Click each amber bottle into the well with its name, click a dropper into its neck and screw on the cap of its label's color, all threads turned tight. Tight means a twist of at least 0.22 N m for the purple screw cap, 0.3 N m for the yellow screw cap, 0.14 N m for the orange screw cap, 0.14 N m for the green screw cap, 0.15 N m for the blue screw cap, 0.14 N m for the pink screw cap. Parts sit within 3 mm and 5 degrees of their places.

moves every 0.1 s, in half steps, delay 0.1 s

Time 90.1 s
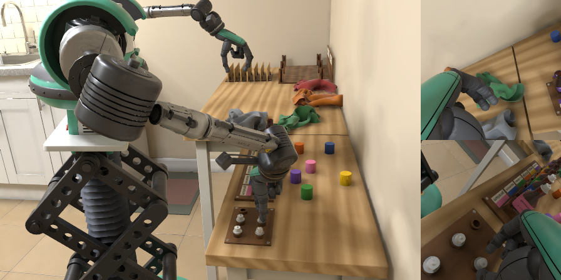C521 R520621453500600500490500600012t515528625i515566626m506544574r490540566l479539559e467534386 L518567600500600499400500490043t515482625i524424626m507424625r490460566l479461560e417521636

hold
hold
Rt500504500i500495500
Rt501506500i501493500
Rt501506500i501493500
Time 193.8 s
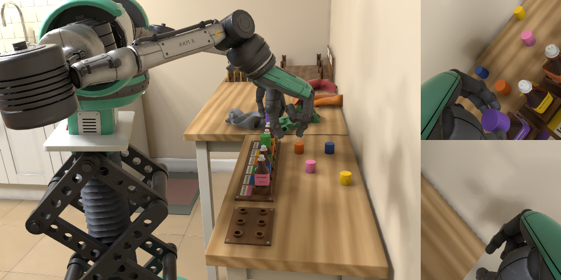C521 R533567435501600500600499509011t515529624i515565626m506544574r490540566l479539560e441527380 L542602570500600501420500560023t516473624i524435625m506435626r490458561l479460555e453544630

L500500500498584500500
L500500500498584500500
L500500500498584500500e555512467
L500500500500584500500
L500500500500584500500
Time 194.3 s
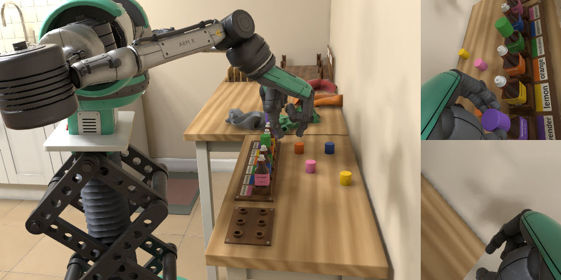C521 R533567435501600500600499509011t515529624i515565626m506544574r490540566l479539560e441527380 L542602570500600500480500598023t516474624i524435625m506435626r490459562l479461556e463548625

L500500500500582500500
L500500500500578502500
L500500500502568500500
L500500500502552500500t499497499i500502500
L500500500502530500500t499499500i500501500m500501500
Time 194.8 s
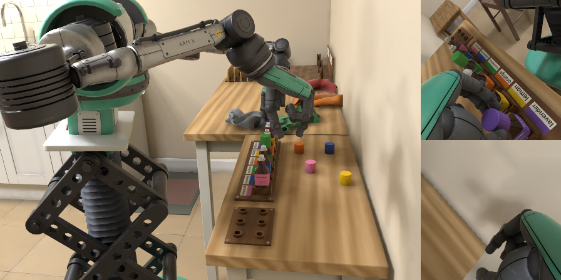C521 R533567435500600500600500509011t515529624i515565626m506544574r490540566l479539560e441527380 L542602570500600499545501589023t516474624i524435625m506435626r490459562l479461556e477549613

L500500500502514500500t500501500i500499500m500499500
Lt500501500i500498500m500498500
Lt500502500i500498500m500497500
Lt500502500i500497500m500497500
Lt500505500i500494500m500493500r500500501
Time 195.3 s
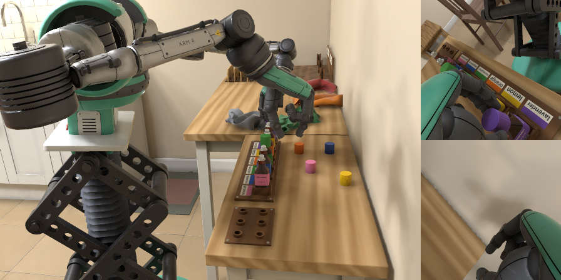C521 R533567435501600500600499509011t515529624i515565626m506544574r490540566l479539560e441527380 L542602570500600500558500582027t516475624i524434625m506434626r490459562l479461556e480549610

Lt499503500r500500502l500500502
Lm500496499
Lr500500502
L500498500500496500500l500500502
L500496500500486500500r500501502e492494512
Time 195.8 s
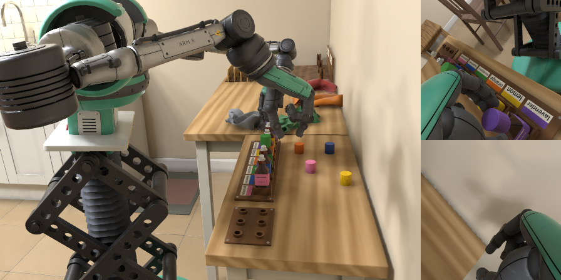C521 R533567435501600500600500509011t515529624i515565626m506544574r490540566l479539560e441527380 L542602570500600500558500582036t516479624i524428625m506427625r490459564l479461558e480549610

L498496502500478500500
L498496502500476500500
L498496502500462500500
L500496502500438500500
L500498502500412500500
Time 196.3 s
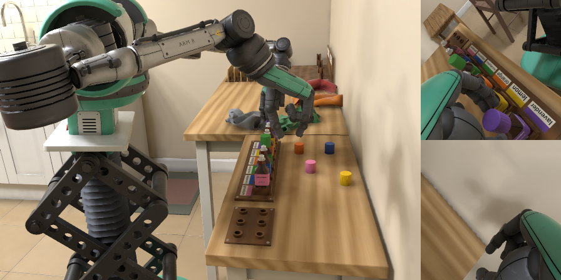C521 R533567435500600500600500509011t515529624i515565626m506544574r490540566l479539560e441527380 L542601570500600500541500591037t515479624i524428625m506427625r490460565l478461560e477548615

L498498502500398500500e423488560
L498496502500390500500
L498498500500388498500
L498498498500392498500
L498498498498400498500
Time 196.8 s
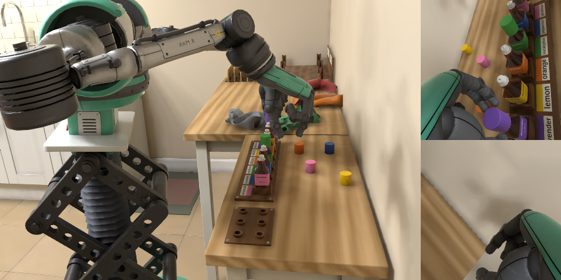C521 R533567435500600500600500509011t515529624i515565626m506544574r490540566l479539560e441527380 L542601570499600501458499591037t515479624i524428625m506427625r490460566l478461560e459545627

L500498496498404498500
L500500496500404498500e480520500
L500500498502402500500
L502500500502396500500
L504500500502392498500t500498500i500503500m500502500
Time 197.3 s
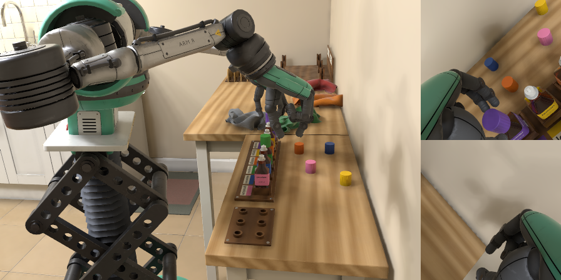C521 R533567435501600500600499509011t515529624i515565626m506544574r490540566l479539560e441527380 L541601570499600500404499528037t515479624i524428625m506427625r490460566l478461560e452546630

L504502500504394498500t500495500i500505500m500505500
L502502500504402500500i499505500
L500504500504420500500t500496500i499505500m500505500
L500502500502440500500t499496500i500505500m500505500
L500502502502466502500t499496500i500505500m500505500
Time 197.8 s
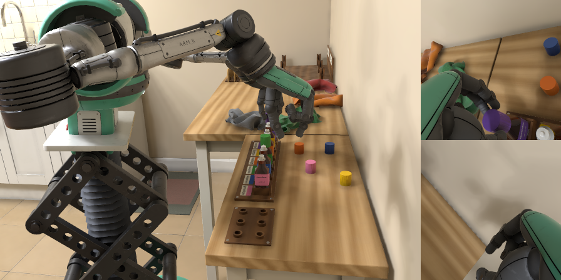C521 R533567435500600500600500509011t515529624i515565626m506544574r490540566l479539560e441527380 L542601570501600499415500448027t516475624i523433625m506432625r490460566l479461560e462557621

L500500502502486502500t500501500i500503500m500505500
Lt501497499m500501499
L498502500t501497499r500500499l500500499
L498502500500502502500l500500498
L498500500500504500500i500501499r500500498
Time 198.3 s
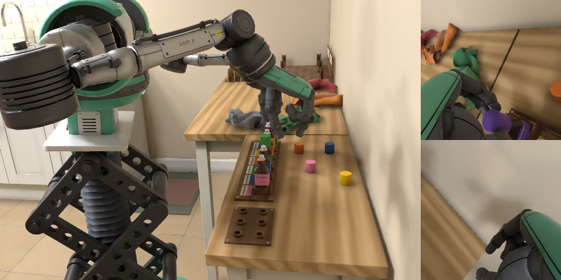C521 R533567435500600500600500509011t515529624i515565626m506544574r490540566l479539560e441527380 L542602570500600500424500435024t515474624i524436626m506435625r490460565l478461559e465559618

L500500500500518500500
L500502500500534500500
L500500500500554500500
L498500500498570500500
L498500500498580500500e455458543
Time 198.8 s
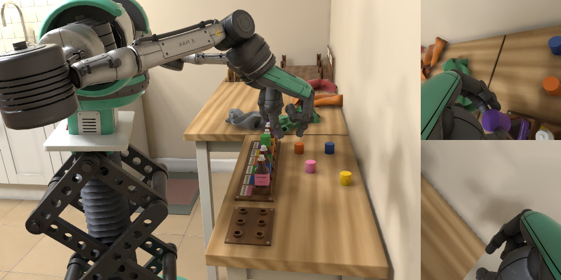C521 R533567435501600500600499509011t515529624i515565626m506544574r490540566l479539560e441527380 L542602570500600500412500453024t516474624i524436625m506435625r491460564l478461558e461557621

L500500500498582500500
L500500500498582500500
L500500500498584500500
L498500500498584500500
L498500500498584500500
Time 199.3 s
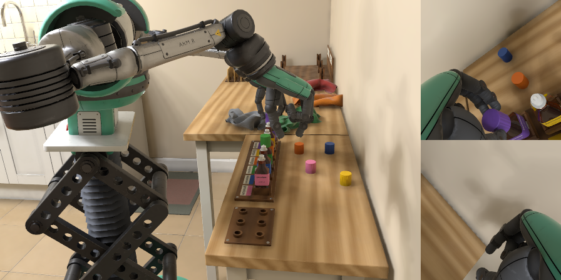C521 R533567435501600500600499509011t515529624i515565626m506544574r490540566l479539560e441527380 L542602570499600501402499521024t516474624i524435625m506435625r491460564l478461558e453548629

L500500500498582500500
L500500500498582500500
L500500500498584500500
L500500500498584500500
L500500500498584500500
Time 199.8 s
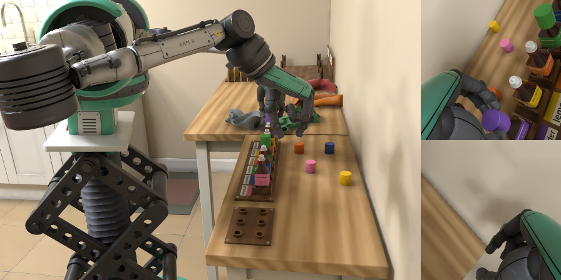C521 R533567435501600500600499509011t515529624i515565626m506544574r490540566l479539560e441527380 L542602570500600501440499580024t516473624i524435625m506434625r491460564l478461558e455547628

L500500500498584500500
L500500500498584500500t498498500e559508461
L500500500500582500500
L500500500500582500500
L500502500500580500500
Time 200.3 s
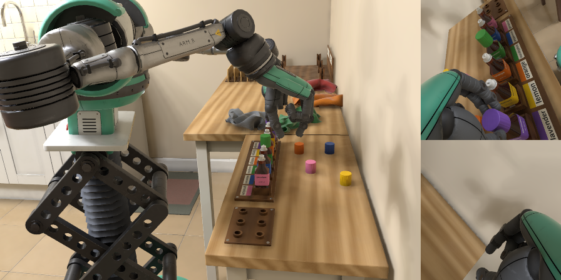C521 R533567435501600500600499509011t515529624i515565626m506544574r490540566l479539560e441526380 L542602570500600500507500600024t515474624i524435625m506434625r491460564l478461558e468551620

L500500500500568500500
L500500500502554500500t500498499
L500500500502532500500t500499500i500501500
L500500500502514500500t500501500i500499500m500499500
Li500498500m500498500
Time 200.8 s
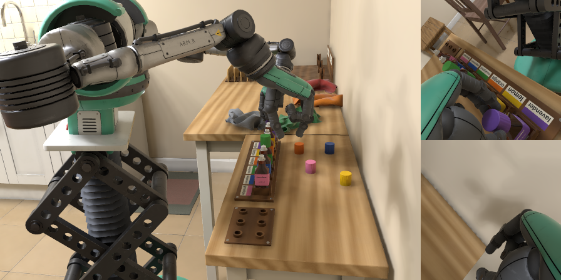C521 R533567435500600500600500509011t515529624i515565626m506544574r490540566l479539560e441526380 L542602570500600499556501583024t515474624i524435625m506435625r491460564l478461558e480551610

Lt499502500i500498500m500497500
L500500500500500500500t500503500i500497500m500497500
Lt500505500i500494500m500495500
Li500494500r500500501l500500501
Lt500502500m500497500r500500502
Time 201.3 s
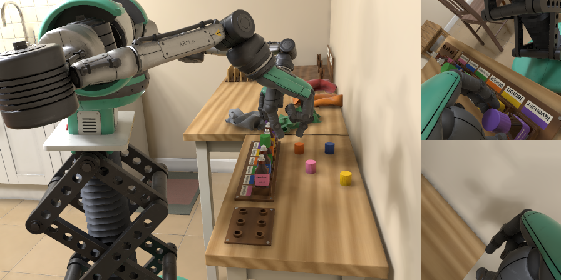C521 R533567435500600500600500509011t515529624i515565626m506544574r490540566l479539560e441527380 L542602570500600500557500582033t515478625i524430625m506430625r491460564l478461558e480550610

hold
L500498500500492500500l501500501
L500498502500476500500
L500498502500452500500e467498537
L498498502502428500500
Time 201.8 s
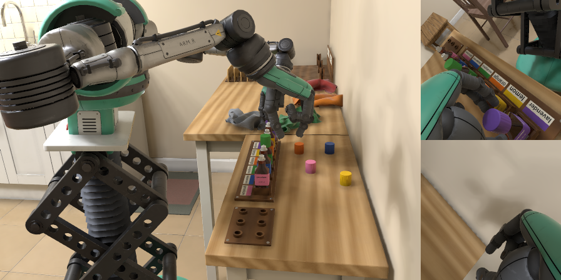C521 R533567435500600500600500509011t515529624i515565626m506544574r490540566l479539560e441527380 L542602570500600500548500587037t515480625i524427625m506428625r491460565l479461559e479551611

L498496502500410500500
L498494502500398498500m500499501
L498496502500392498500
L498498500500388498500
L498498498498392498500
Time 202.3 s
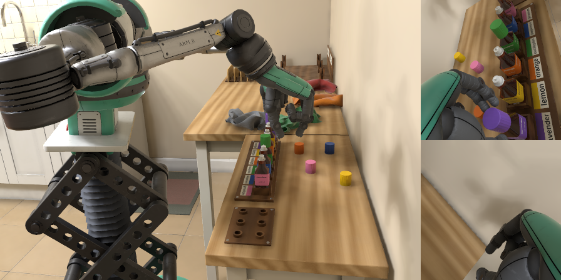C521 R533567435501600500600499509011t515529624i515565626m506544574r490540566l479539560e441527380 L542601570500600501469499595038t515480625i524427625m506427626r491460566l479461559e463550624

L498500498498398498500
L498500496500404498500
L500500496500402500500e480518500
L500498498500398500500
L502500500502392500500
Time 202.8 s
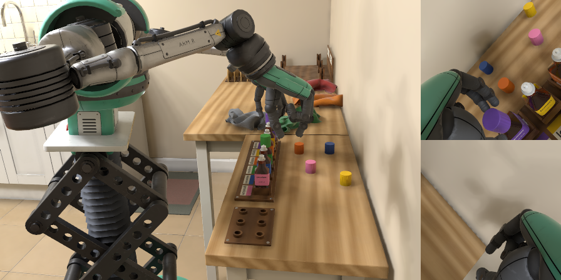C521 R533567435500600500600500509011t515529624i515565626m506544574r490540566l479539560e441527380 L542601570499600500407499538038t515480625i524427625m506427626r491460566l479461559e451547630

L504500500504390498500t500497500i500502500m500503500
L504502500504394498500t500494500i500505500m500506500
L502502500502402498500
L500502500502420500500t500495500i500505500m500506500
L500502500502440500500t500500499i500505500m500506500
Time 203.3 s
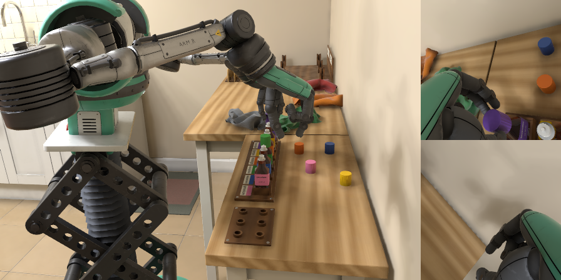C521 R533567435500600500600500509011t515529624i515565626m506544574r490540566l479539560e441527380 L542602570501600499412500452028t515475625i524432625m506432626r491460566l479461559e459559622

L500502500504466502500t500501500i500505500m500506500
Li499505500m500501499
Li499506500
Lt501497500i499501500m500504499
L498500500500502500500i500501499r499500499l500500499
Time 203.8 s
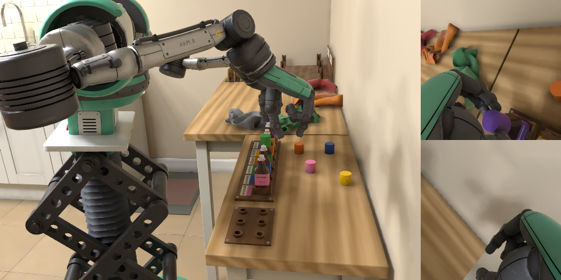C521 R533567435500600500600500509011t515529624i515565626m506544574r490540566l479539560e441527380 L542602570500600500424500435025t514476625i524437626m506435625r491460566l479461559e464563616

L498500500500504500500
L498500500500518500500m500503499r500500498l500500498
L498502500500534500500t500498499
L498502500498554500500
L498500498498570500500
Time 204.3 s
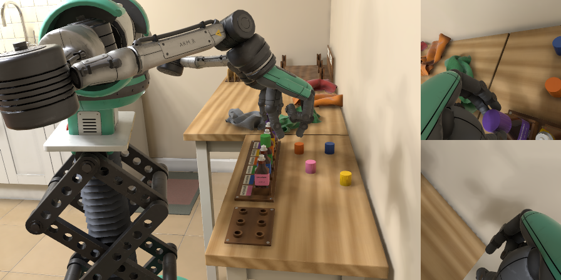C521 R533567435500600500600500509011t515529624i515565626m506544574r490540566l479539560e441527380 L542602570500600500415501448023t516475625i524436625m506437626r490460564l479461557e462562618

L498500498498580502500
L498500498500582500500
L498500500498584500500
L498500500498584500500
L498500500498584500500t498499500
